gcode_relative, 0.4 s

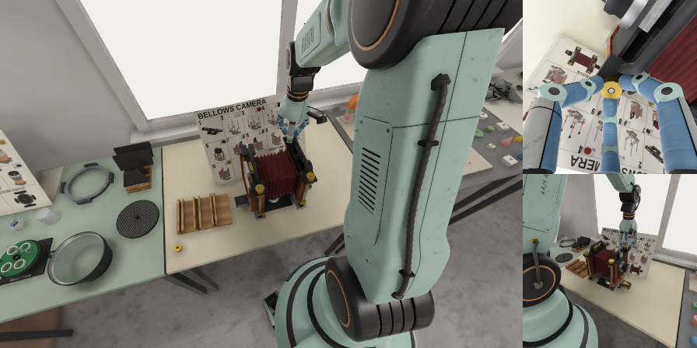R 442 -142 257, 1 0 -100, 15 99 0, 21, tips 0 -16 146, 17 10 147, -16 9 146. Base. Camera 33 177 771, 50 -26 -83, -46 -89 0

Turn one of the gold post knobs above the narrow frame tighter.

G91 G1 X-0.1 Y0.1 Z0.8 A0.0 B0.0 C-4.0 S4.3
M100 (thumb) 0.0 7.3 -3.8
M100 (index) -9.7 -5.8 -7.0
M100 (middle) 10.1 -5.4 -7.4
